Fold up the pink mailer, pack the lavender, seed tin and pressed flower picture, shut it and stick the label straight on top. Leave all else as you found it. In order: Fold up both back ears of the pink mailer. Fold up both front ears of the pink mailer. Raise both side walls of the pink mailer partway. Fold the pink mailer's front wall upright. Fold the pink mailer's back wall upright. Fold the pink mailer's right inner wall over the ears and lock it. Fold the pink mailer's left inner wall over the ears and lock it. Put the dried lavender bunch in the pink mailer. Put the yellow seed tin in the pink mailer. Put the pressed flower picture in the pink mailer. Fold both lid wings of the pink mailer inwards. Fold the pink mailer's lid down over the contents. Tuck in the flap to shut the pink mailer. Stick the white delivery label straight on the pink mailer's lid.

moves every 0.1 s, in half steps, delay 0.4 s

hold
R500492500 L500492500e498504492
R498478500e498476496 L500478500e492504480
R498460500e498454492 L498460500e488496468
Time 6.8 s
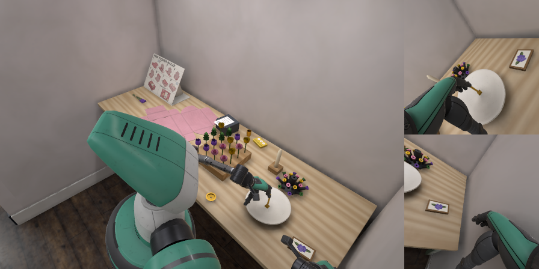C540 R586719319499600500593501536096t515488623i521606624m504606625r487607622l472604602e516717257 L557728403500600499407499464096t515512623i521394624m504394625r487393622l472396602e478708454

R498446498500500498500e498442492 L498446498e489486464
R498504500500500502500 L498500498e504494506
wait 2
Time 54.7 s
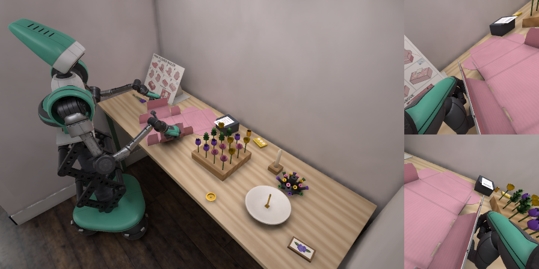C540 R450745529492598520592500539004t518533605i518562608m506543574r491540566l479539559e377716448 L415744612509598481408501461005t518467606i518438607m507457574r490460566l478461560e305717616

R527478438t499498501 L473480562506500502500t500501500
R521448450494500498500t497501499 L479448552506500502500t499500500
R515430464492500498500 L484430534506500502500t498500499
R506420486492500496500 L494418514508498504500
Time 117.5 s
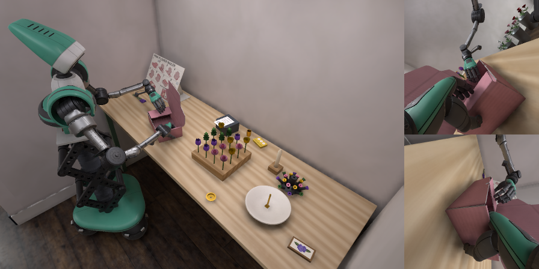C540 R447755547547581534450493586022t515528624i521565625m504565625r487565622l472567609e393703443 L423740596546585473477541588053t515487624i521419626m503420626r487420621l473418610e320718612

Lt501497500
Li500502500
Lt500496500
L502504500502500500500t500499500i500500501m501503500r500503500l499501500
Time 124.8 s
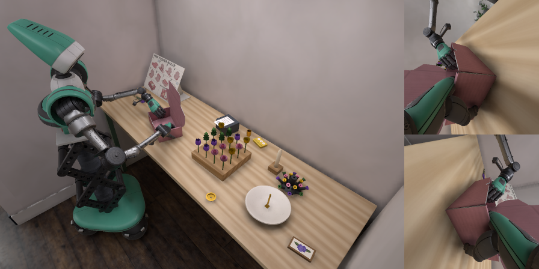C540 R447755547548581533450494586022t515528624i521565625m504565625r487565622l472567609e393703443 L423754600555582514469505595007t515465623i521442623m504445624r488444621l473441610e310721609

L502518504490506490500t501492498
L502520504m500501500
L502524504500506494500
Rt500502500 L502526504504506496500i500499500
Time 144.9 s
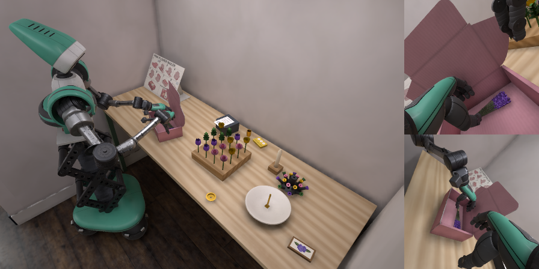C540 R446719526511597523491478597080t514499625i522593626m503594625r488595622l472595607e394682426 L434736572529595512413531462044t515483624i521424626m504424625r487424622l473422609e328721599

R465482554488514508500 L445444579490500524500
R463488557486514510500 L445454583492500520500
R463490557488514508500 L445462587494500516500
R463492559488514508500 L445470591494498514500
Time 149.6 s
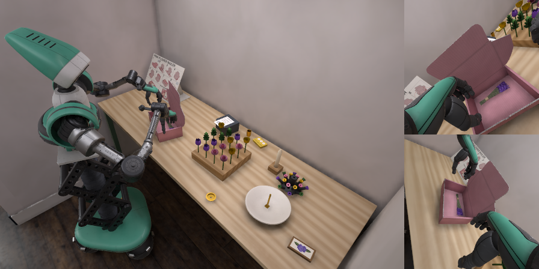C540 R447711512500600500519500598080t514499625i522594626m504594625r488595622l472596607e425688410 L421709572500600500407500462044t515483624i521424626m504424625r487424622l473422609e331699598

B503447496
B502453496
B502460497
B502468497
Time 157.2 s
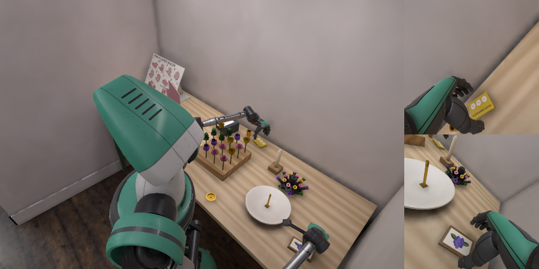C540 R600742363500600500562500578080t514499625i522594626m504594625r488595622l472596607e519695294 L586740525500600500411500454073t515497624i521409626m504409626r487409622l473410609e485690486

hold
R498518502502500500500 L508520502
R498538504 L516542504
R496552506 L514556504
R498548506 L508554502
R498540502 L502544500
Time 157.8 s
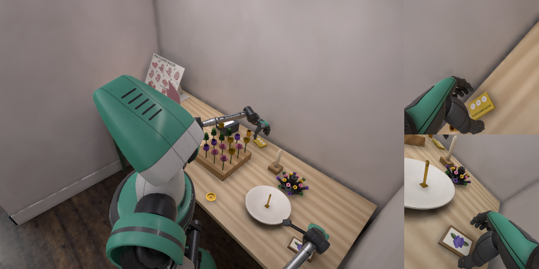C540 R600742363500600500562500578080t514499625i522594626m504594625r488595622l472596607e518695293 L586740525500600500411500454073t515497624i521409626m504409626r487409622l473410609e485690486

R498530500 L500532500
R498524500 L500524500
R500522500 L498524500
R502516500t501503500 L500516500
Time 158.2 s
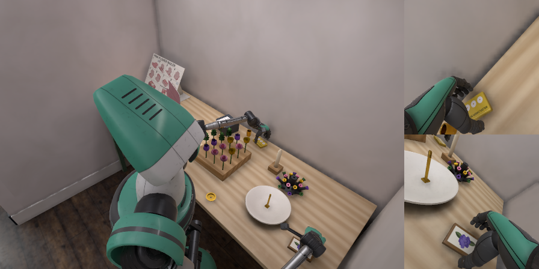C540 R600751364500600500562500578080t514499625i522594626m504594625r488595622l472596607e517697295 L589749526500600500411500454073t515497624i521409626m504409626r487409622l473410609e489693483

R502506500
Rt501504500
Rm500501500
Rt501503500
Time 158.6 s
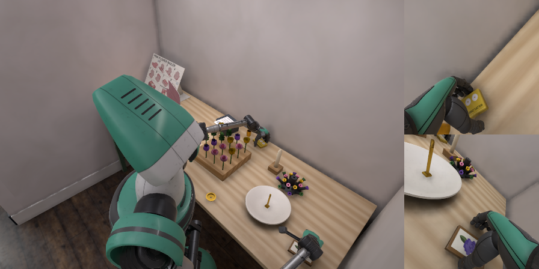C540 R599756364500600500562500578082t514497625i522594626m504594625r488595622l472596607e516699297 L589755526500600500411500454073t515497624i521409626m504409626r487409622l473410609e491695481

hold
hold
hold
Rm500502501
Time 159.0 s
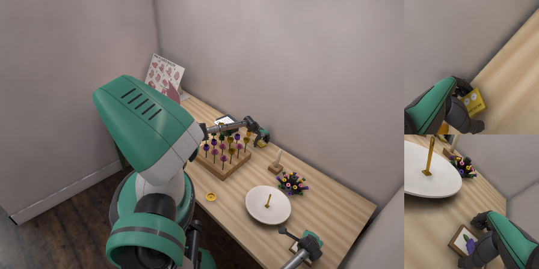C540 R599757364500600501562499578079t515499624i522594626m504594625r488595622l472596607e516699297 L589756526500600500411500454073t515497624i521409626m504409626r487409622l473410609e491695481

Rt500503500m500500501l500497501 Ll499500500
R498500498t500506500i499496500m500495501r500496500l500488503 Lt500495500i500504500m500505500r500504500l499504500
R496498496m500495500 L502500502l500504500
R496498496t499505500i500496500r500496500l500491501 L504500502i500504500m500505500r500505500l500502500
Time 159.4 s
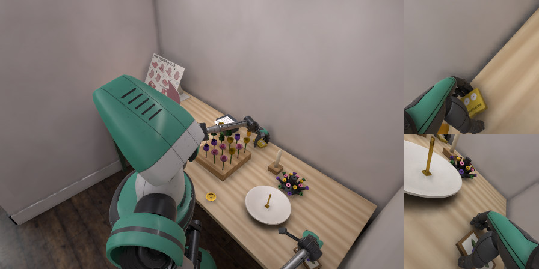C540 R599757364500600501562499578078t516500624i522594626m504594625r488595622l472596607e516699297 L589756526500600500411500454073t515497624i521409626m504409626r487409622l473410609e491695481

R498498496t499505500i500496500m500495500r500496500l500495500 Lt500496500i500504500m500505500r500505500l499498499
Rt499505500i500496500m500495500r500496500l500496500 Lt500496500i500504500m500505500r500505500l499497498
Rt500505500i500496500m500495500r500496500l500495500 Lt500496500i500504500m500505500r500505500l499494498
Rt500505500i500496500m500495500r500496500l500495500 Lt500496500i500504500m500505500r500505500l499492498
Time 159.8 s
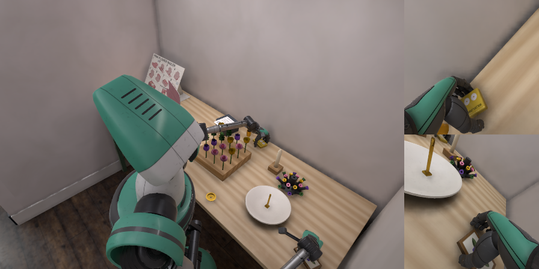C540 R599757364500600501562499578071t516505624i521591626m504591626r488592622l472586609e516699297 L589756526500600500411500454066t515494625i521412626m504413626r487412622l473416611e491695481

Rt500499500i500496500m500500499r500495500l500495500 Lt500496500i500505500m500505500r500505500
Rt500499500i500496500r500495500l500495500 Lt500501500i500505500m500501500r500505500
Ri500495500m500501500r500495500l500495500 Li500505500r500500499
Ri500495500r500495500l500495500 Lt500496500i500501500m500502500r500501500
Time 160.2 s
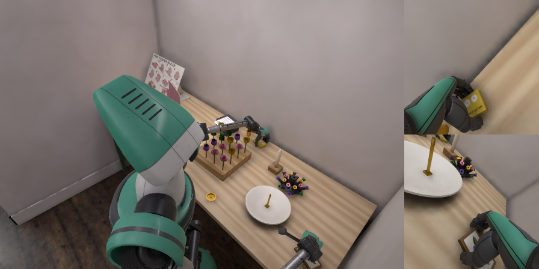C540 R599757363500600500562500578061t515510624i521586626m504586625r488587622l472580609e516699296 L589756526500600500411500454057t515489624i521417626m504418626r487418622l474417611e492695481

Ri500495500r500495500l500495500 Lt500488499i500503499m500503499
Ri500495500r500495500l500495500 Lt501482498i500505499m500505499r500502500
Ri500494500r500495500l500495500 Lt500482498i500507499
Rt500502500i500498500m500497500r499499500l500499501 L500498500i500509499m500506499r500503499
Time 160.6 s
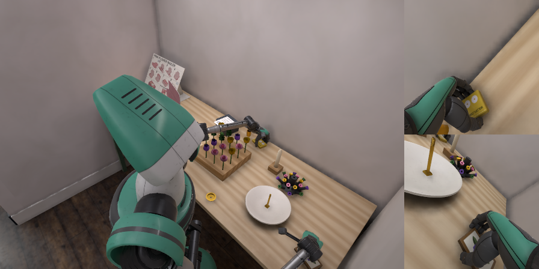C540 R599756363500600500562500578059t515509624i521581626m504586625r488582622l472573609e516699296 L589756526500600500411500454055t515491625i521422626m504421626r487422622l472410609e492695481

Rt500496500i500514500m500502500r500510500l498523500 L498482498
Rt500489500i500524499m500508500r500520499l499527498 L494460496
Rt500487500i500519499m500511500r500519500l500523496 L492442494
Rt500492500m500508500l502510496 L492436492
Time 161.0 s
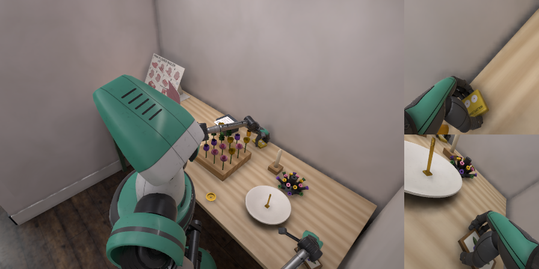C540 R599756363500600500562500578056t515509624i521575626m504586625r488576622l472567609e516699296 L589756526500600500411500454052t516488624i521421625m504421626r487421622l472410609e492695481

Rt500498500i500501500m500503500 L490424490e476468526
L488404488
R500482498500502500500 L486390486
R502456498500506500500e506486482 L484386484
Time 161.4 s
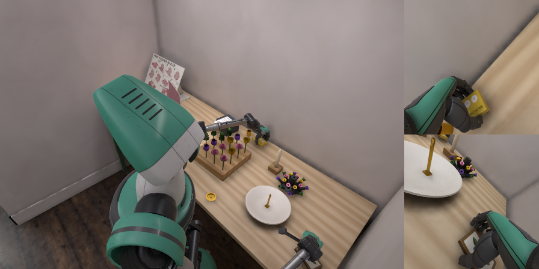C540 R599756363500600500562500578078t515500625i521594625m504592626r488592622l472591609e516699296 L589750525500600500411500454051t516488624i521421625m503421626r487422621l472410609e489694483

R506446494500514498500e506484478 L480390478498502502500
R508460488500522500500 L474396466498504502500
R510476484500528500500 L465416445500506500500
R510484484500530500500 L455440423500510500500
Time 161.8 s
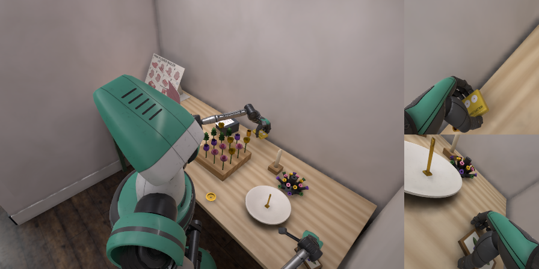C540 R599756363500600500563500578082t515498624i521596625m504595626r487596622l473593608e516699296 L586732523500600501411501454051t516488624i521421625m503421626r487422621l472410609e483687488

R510486484500530500500 L449466409498512502500
R512486484500530500500 L447484403498512502500
R512486484500530500500 L449496397498514502500
R512488484500530500500 L453500395500514500500
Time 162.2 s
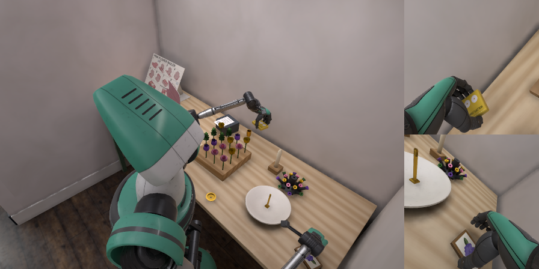C540 R601747361500600501573499569082t515498624i521595625m504595626r487596622l473593608e517697292 L581711516500600501410501456051t516488624i521421625m503421626r487422621l472410609e478683491

R508490488500522500500 L464500391500516500500
L476500390498516502500e486512492
R500498500500502500500 L490502386498516502500e500496502
L504502386498516502500t498483498m501506499r501502500
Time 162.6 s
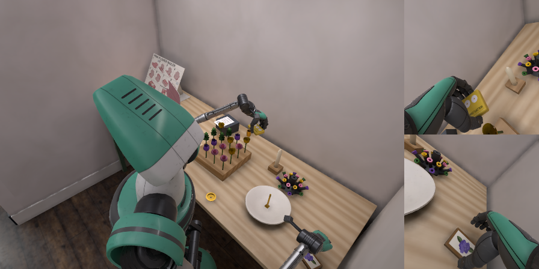C540 R603744358500600501586500551082t515498624i521595625m504595626r487596622l473593608e516697291 L571707497500600500407500464051t516488624i521421625m503422626r487422621l472410609e470692487

L512502386498518502500
L518500388498518500500
L518500386498518500500
L518500386498516500500
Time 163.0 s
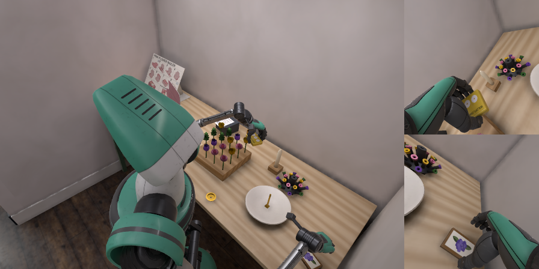C540 R604743356500600501591499542082t515498624i521595625m504595626r487596622l473593608e516697291 L565707475500600501403501474051t516488624i521421625m503421626r487422621l472410609e467695485

L518500386500516500500
L518502390500516498500
L520502392498516498500t501483498e580508477
L520502388496516500500
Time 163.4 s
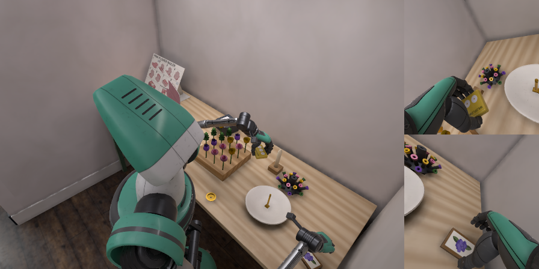C540 R604743357500600501591500543082t515498624i521595625m504595626r487596622l473593608e516697292 L567707452500600500401500486051t515488624i521422625m504421626r488421622l472410609e474690488

R500500500 L520500384498518500500
L520500384500518500500
L513498414500514498500
L507498456
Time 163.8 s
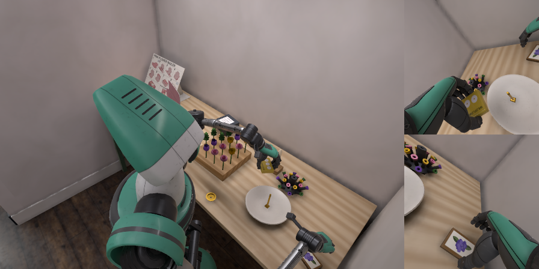C540 R604743356500600501590499543082t515498624i521595625m504595626r487596622l473593608e516697292 L570708430500600501400500497051t515488624i521422625m504421626r488421622l472410609e489683488

hold
hold
hold
hold
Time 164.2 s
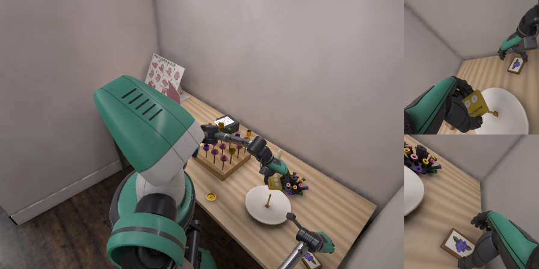C540 R604743356500600501590500543082t515498624i521595625m504595626r487596622l473593608e516697292 L574708408500600501400499509051t515488624i521422625m504421626r488421622l472410609e506694475

hold
R500500498
hold
hold
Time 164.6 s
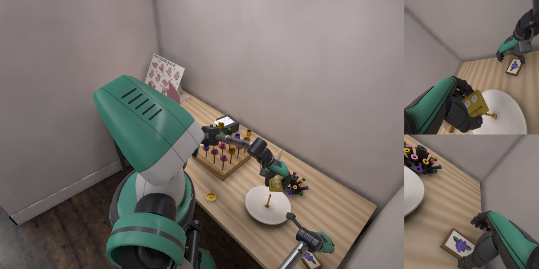C540 R604743357500600501590499543082t515498624i521595625m504595626r487596622l473593608e516697292 L574708407500600500400500510051t515488624i521422625m504421626r488421622l472410609e506694474

R498506500500502500500
R496534494500506500500
R492562490500510500500
R494560490500510500500
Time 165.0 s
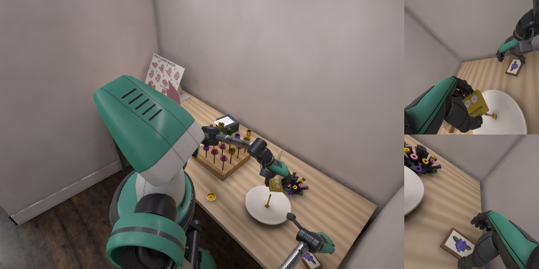C540 R604743356500600501590499543082t515498624i521595625m504595626r487596622l473593608e516697291 L574708407500600500400500510051t515488624i521422625m504421626r488421622l472410609e506694474

R498540496
R500526498
R500524498 Lt502483498r500503500
R500514500
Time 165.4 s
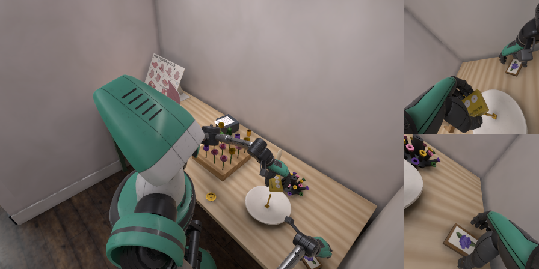C540 R603751355500600501592500538082t515498624i521595625m504595626r487596622l473593608e514700292 L574708407500600500400500510051t515488624i521422625m504421626r488421622l472410609e506694474

hold
hold
L500500500
Rt500502500i500497500m501497500r500498500l499496501
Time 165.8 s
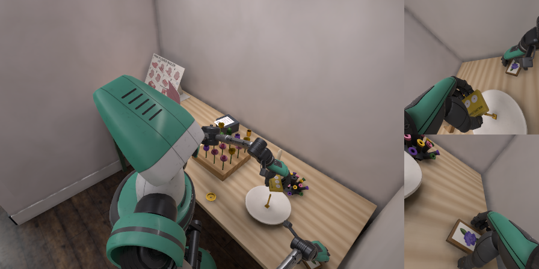C540 R603757355501600501593499537082t515498624i521595625m504594625r487596622l473593608e513702293 L574708407500600500400500510051t516488624i521422625m504422626r488422622l472410609e506694474

R500502500t500505500i500494500m501495500r500496500l499494502
R502500500l499494501 Lt499483498r500503499
Rt500505500i500494500m500495500r500496500l499498500
Rt500505500i500494500m500495500r500496500l499501499
R500500500t500505500i500494500m500495500r500496500l499503498
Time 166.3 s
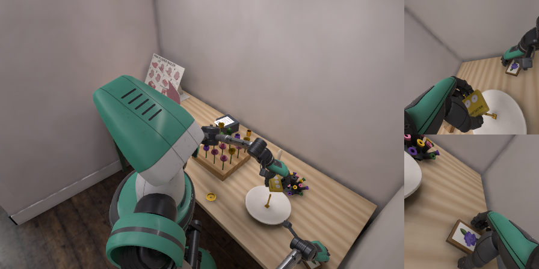C540 R603757355501600501593499537081t515498624i521594625m504594625r487595622l473590609e513702293 L574708407500600500400500510051t517488625i521422625m504422626r488422622l472410609e506694474

Rt500505500i500494500m500495500r500496500l499504498
Rt500505500i500495500m500495500r500496500l499504498
Rt500505500i500495500m500495500r500496500l499508498
Rt500505500i500495500m500495500r500496500
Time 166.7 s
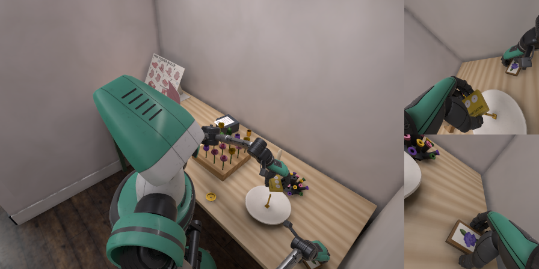C540 R604757355500600501593499537069t515504624i521586625m504589625r488590622l473582611e513702294 L574708407500600500400500510051t517488624i521422625m504422626r488422621l472410609e506694474

Rt500505500i500495500m500495500r500495500
Rt500501500i500501500m500495500r500495500
Ri500501500m500495500r500495500
Rt500502500i500499500m500501500r500494500 Lt498483498r500502500
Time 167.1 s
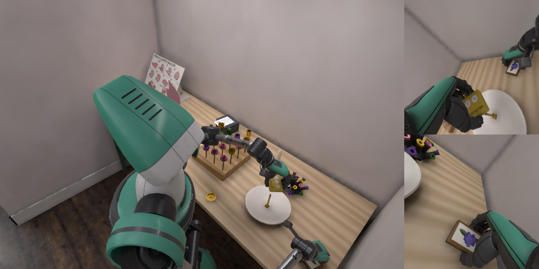C540 R604757355500600501593500537058t515508624i521580625m504583625r488585622l473586610e513702294 L574708407500600500400500510051t517488624i521422625m504422626r488422621l472410609e506694474

Rt500508500i500496500m500499500r500494500
R498496500t501513500i500493500r500498499
R498480500t501516499i500493499m500497499r500498499
R500462500
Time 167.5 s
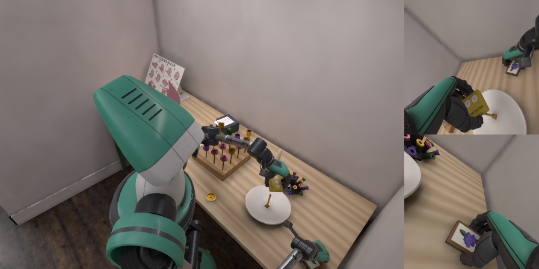C540 R604757355500600501593499537056t515508624i521580625m504579625r488580622l472590609e513702294 L574708407500600500400500510051t517488624i521422625m504422626r488422621l472410609e506694474

R500450500t500514499i500492499m500496500r500498500
R500444500m500496500e510480486
R498420500t499514499
R494398498500496500500
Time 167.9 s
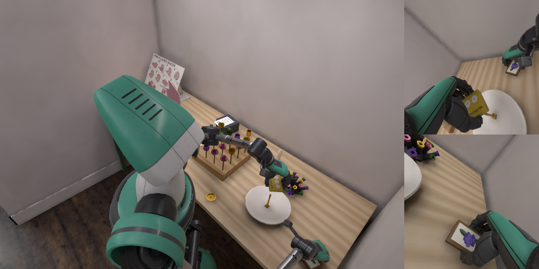C540 R604754355500600501593499537054t515510625i521578625m504579625r487578622l472590609e513702293 L574708407500600500400500510051t515488624i521422625m504422626r487422622l472410609e506695474

R476392492500488500500
R452400483498480502500
R428418475498470502500
R412436469500464502500
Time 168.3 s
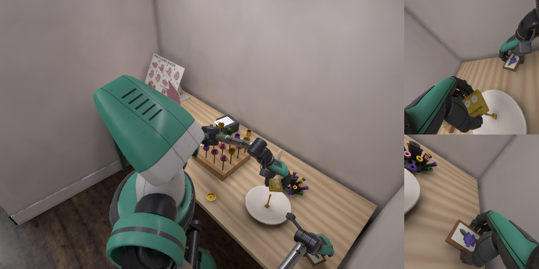C540 R604741355501600501593499537053t515510625i521578625m504579625r487579622l472590609e515698290 L574708407500600500400500510051t515488624i521422625m504422626r487422622l472410609e506694474

R404450465500460502500
R402454465500458502500
R404456467500458502500e455478431
R410460469500460502500
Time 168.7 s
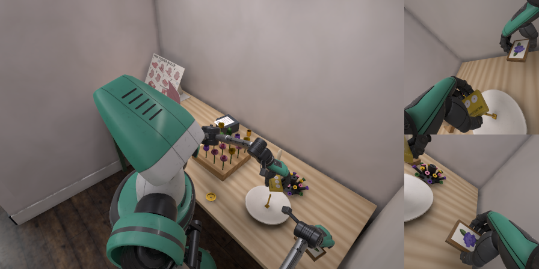C540 R593722351501600500586499551053t515510625i521578625m504579625r487579622l472590609e514693282 L574708407500600500400500510051t515488624i521422625m504422626r487422622l472410609e506694474

R442472479500474502500
R474490492
hold
hold
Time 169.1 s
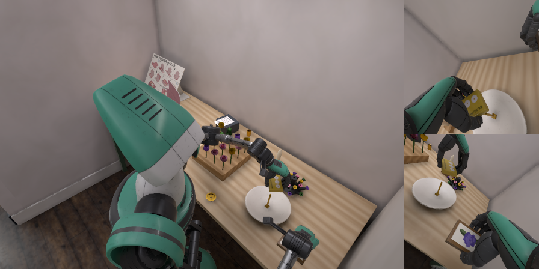C540 R574713344501600500568499573053t515510625i521578625m504579625r487579622l472590609e505691267 L574708407500600500400500510051t515488624i521422625m504422626r487422622l472410609e506694474

hold
hold
B499501501
B496503503
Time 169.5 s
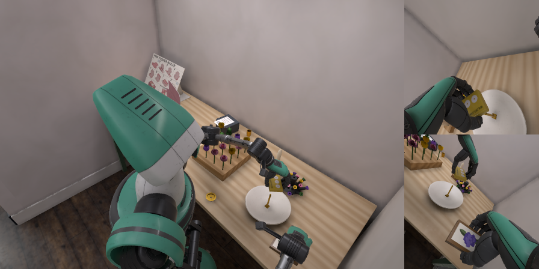C540 R569710342500600500562500578053t515510625i521578625m504579625r487579622l472590609e501689263 L574708407500600500400500510051t515488624i521422625m504422626r487422622l472410609e506694474

B492507505
B487511508
R496496504 B483515512
B478518515
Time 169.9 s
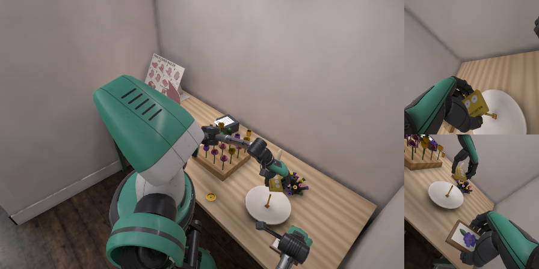C540 R569710343500600501562500578053t515510625i521578625m504579625r487579622l472590609e501689263 L574708407500600500400500510051t515488624i521422625m504422626r487422622l472410609e506694474

B475521517
B471524519
B468527522
B464530524
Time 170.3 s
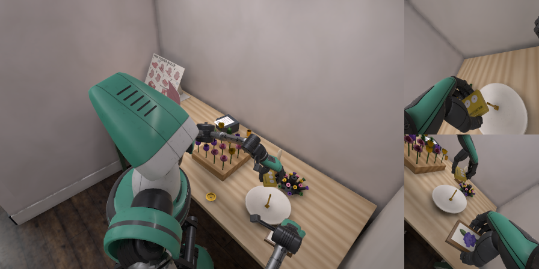C540 R565710351500600501560500580053t515510625i521578625m504579625r487579622l472590609e499689268 L568708415500600501400500507051t515488624i521422625m504422626r487422622l472410609e499694480

B461532526
Rt498514499m500496499r501498500 B459534528
B457535529
B456537530
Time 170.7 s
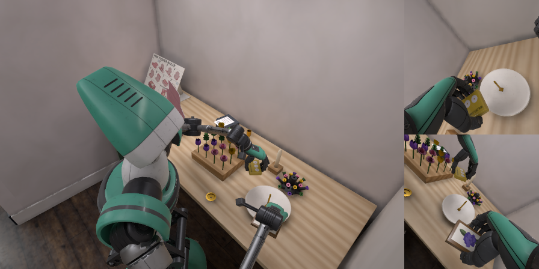C540 R556710365500600501556500583053t515510625i521578625m504579625r487579622l472590609e494689281 L556708430500600501400500502051t515488624i521422625m504422626r487422622l472410609e483694492

B455537530
B454538531
Rt501514499 B454538531
B454538531
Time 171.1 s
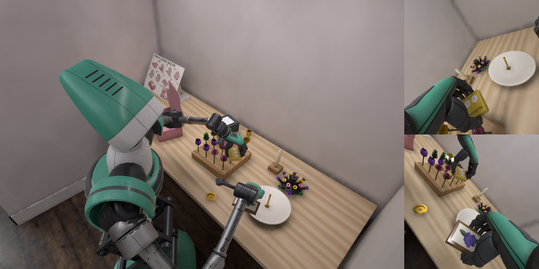C540 R538710391500600500549500587053t514510625i521578625m504579625r488579622l472590609e486689299 L532708455500600500400500493051t515488624i521422625m504422626r487422622l472410609e458694509

Lt500483498 B455537530
B456536530
B458534529
B460532527
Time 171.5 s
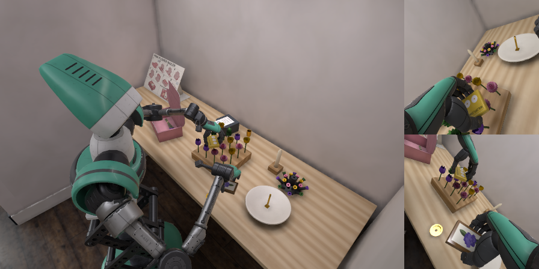C540 R518710415500600500541500591053t514510625i521578625m504579625r488579622l472590609e474689319 L507708479500600500401500485051t515488624i521422625m504422626r487422622l472410609e428694525

B463531525
B466529523
B469526521
B472523519
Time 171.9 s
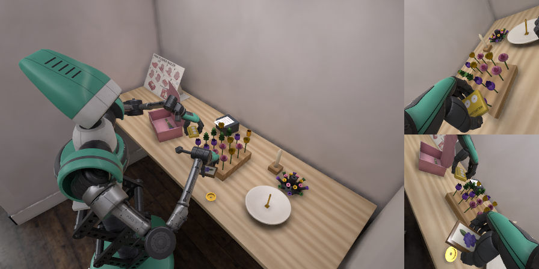C540 R498710436500600500533500594053t514510625i521578625m504579625r488579622l472590609e462689336 L481708498500600500403500476051t516488624i521422625m504422626r487422622l472410609e398694538

B476520516
B481516513
Rt502514499 B485513510
B489509508
